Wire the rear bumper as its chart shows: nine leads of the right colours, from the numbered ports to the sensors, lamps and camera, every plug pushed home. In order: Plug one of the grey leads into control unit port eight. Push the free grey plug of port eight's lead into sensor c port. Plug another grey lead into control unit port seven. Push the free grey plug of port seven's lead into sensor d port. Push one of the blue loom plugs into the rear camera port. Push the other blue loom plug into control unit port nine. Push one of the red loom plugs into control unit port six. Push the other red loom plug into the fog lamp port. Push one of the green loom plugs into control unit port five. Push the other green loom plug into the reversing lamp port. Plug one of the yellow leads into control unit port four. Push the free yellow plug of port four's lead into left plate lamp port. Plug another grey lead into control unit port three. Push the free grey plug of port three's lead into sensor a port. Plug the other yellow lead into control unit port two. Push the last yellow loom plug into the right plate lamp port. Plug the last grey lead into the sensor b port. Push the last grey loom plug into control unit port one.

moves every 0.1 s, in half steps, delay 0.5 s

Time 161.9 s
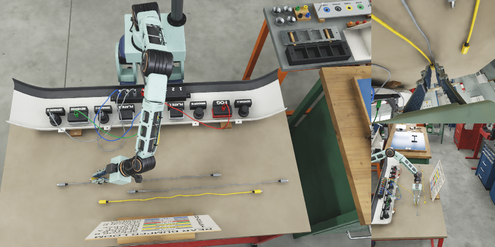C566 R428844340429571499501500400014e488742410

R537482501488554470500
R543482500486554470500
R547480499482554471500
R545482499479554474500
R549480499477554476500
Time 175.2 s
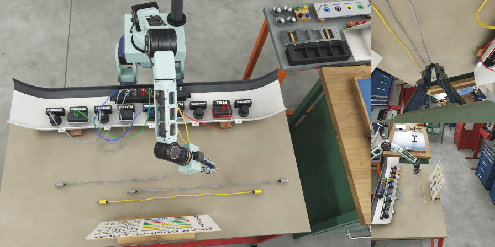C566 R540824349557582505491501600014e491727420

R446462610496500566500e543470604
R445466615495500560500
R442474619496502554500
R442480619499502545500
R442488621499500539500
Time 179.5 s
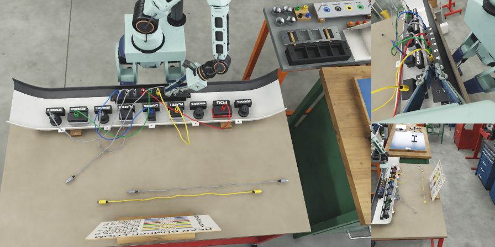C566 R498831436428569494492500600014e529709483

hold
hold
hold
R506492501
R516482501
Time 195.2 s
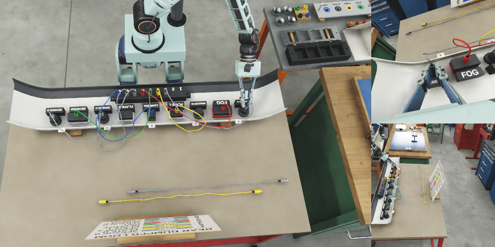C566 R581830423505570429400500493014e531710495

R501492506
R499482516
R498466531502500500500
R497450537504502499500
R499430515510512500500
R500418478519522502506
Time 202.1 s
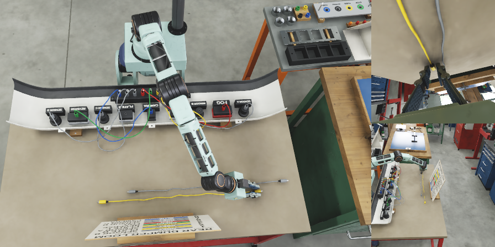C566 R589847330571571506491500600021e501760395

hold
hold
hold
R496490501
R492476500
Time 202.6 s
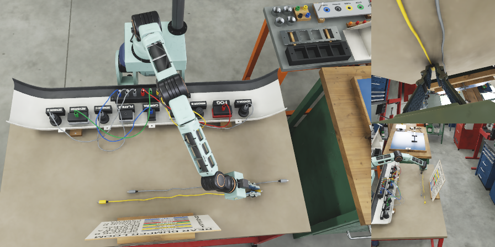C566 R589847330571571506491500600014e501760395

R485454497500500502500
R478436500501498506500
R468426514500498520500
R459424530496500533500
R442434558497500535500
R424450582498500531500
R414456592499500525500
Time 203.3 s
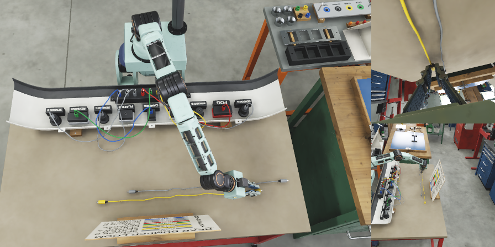C566 R587842330570571506492500600014e500755396

R415458596501498524500
R415464598501498528500
R420470601500498531500
R421474605499498535500
R421478605500500541500
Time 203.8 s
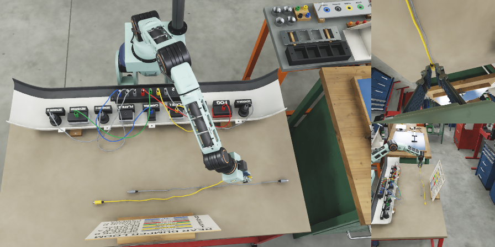C566 R570823344550587503492501600014e499721414

R425484606501500545500
R426488610499500547500
R426492614498500551500
R429494616498500553500
R431498615499500555500
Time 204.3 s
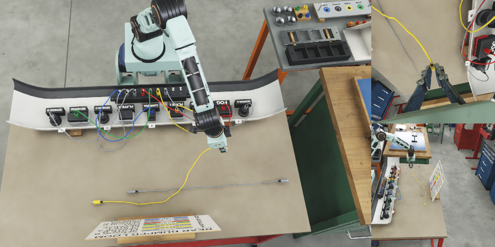C566 R550815369528596501492501600014e497703435

R430498613497500558500
R432498613497500558500
R432500613497500558500
R435512606498500553500
R445526592499502545500
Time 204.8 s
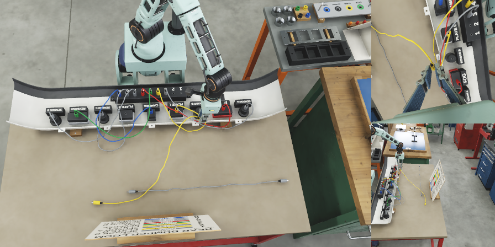C566 R527812402480598498492500600014e496693460

R468546555499502529500
R488560523
R497552505
R498534502500500500500
R500514502
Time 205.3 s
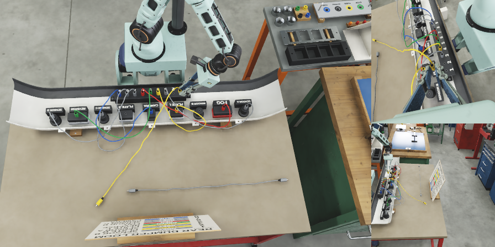C566 R511812429439579495492500600014e502694465

R502504500
hold
hold
hold
hold
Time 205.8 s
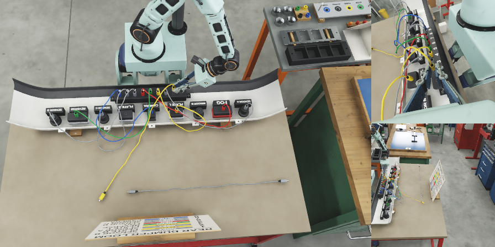C566 R506825436429570495493500600014e516701462

hold
R500502500
R498506500
R498510500
R500510500
R500510500
R500510500
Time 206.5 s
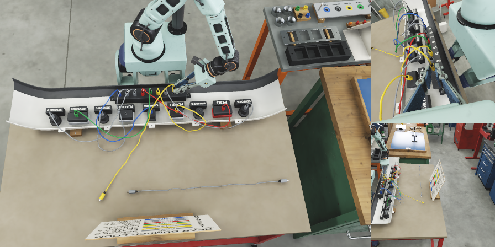C566 R506825436429570495493500600014e516701462

R500510500
R500510500
R500510500
R500512500
R500514500
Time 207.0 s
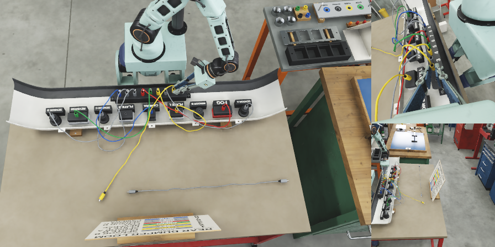C566 R506827436429570495493500600014e518702461

R500514500
R500518500
R500518500
R500514500
hold
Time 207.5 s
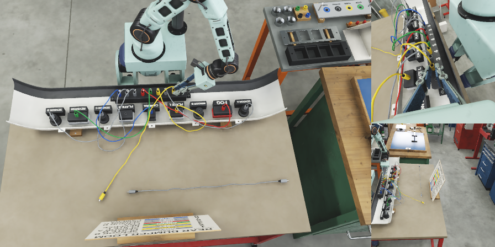C566 R506829436428570495493500600013e520704460

hold
R500506500
R500500500
hold
R500500500500500498510
R500500500500500498508
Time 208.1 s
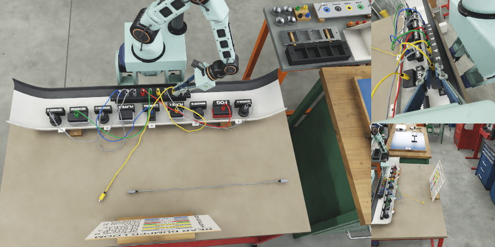C566 R506830436428569495493500600014e522705460

hold
hold
hold
hold
R506494501
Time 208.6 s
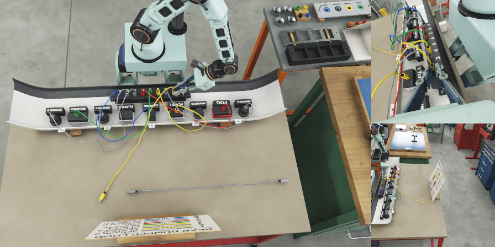C566 R506830436429570495493500600018e521704460

R515486501
R527472501
R535458501
R530436498502494498500
R520422486501488496504
R502432449501478494500
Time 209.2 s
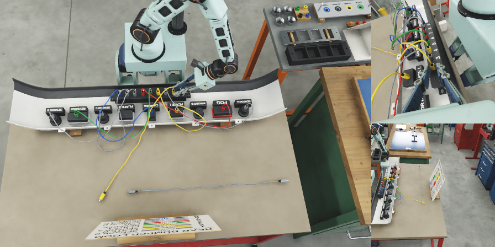C566 R507829436429571495493500600022e520704460

R486454407502472491507
R476476387502470489500
R473486383502468489500
R475490381502468489500
R477492382504466489500
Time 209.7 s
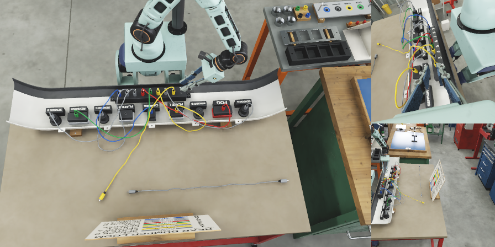C566 R514814434432573490486500599025e512698464

R476492387504466491500
R478494398504468491500
R484494418502474491500
R487494435503480493500
R492496457501486496500
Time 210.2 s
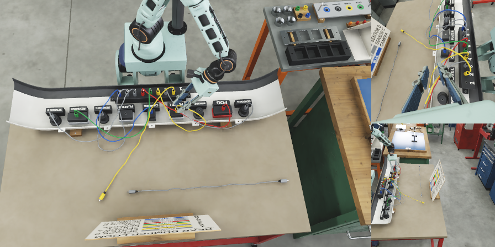C566 R507808400447581474456499590029e497693462

R495500473500490498500
R498500488
R499500496
hold
hold
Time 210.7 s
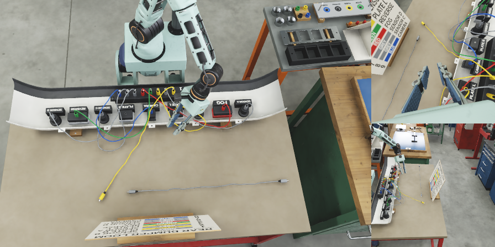C566 R503807380458585468438499578029e493693459

hold
hold
R500500502
hold
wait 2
B499502500
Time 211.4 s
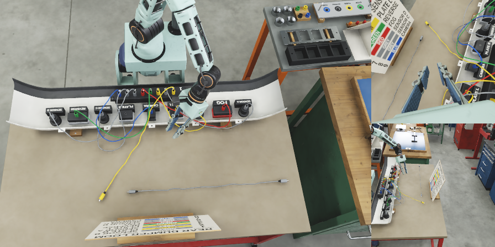C566 R503807378459585466436500577029e493693459

B496507500
B492515500
R502500502 B489523500
B486528500
B485530500
R500500500 B485531500
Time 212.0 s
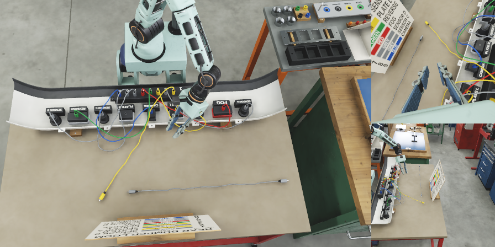C566 R503807379459585466436500577029e493693459

B486529500
B487526500
B490520500
B493513500
B497506500
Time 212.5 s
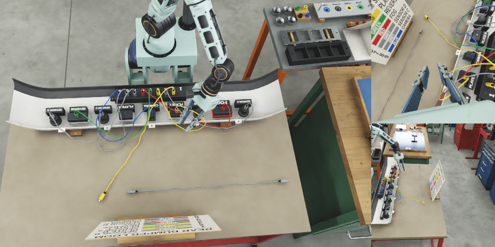C566 R516807387459585466436500577029e505693466

hold
hold
hold
hold
hold
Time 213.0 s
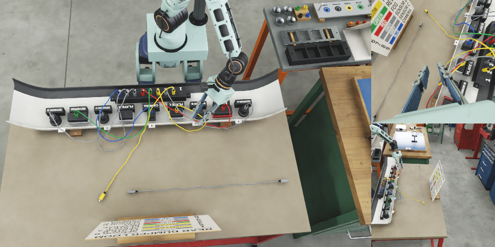C566 R528807393459585466436500577029e518693474

R495500497502496498500
R490500490504490497500
R482502481505480495500
R475504474509468492500
R463504466512458489500
R457504457514452489500
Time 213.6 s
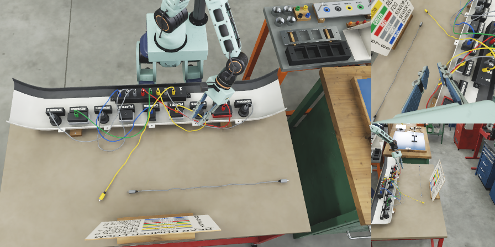C566 R527807393460585466436500576029e517693473

R455504456517448491500
R457504455517448493500
R457504457517450495500
R455506458518448497500
R453508456520444498500
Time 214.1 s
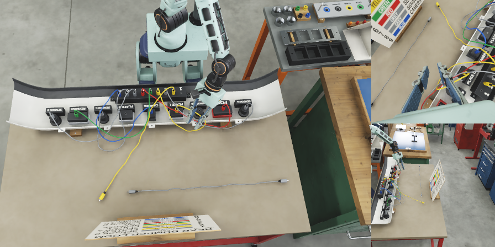C566 R522807388473589465420499560029e511692475

R450508455522440500500
R448508455523440502500
R447510455521440504500
R447510457520440508500
R447510459518442511500
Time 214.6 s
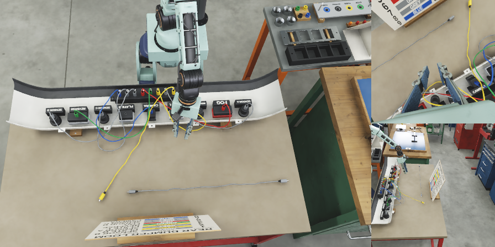C566 R510809376495596473401500516029e504693467

R445512460519440513500
R443514460517440513500
R446514462515442515500
R444514464514442518500
R444516464512442520500
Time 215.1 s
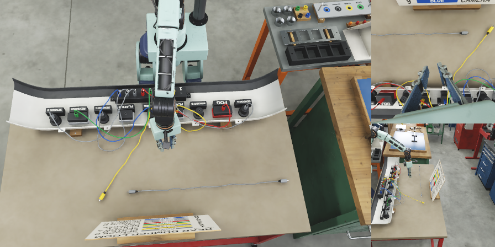C566 R494811362502600496410500456029e495705442

R440516465508442521500
R443516468506442521500
R441518469504442522500
R439520469503440524500
R440520473498442523500
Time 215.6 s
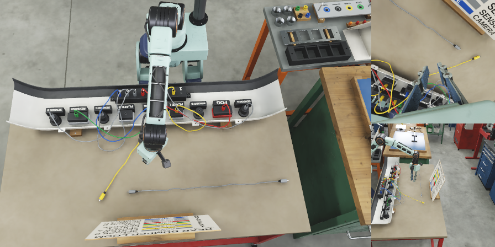C566 R480814352489599508443501418029e492716429

R442520475496442523500
R438522475494440524500
R440522475492442522500
R438522473488440521500
R440522475487440519500
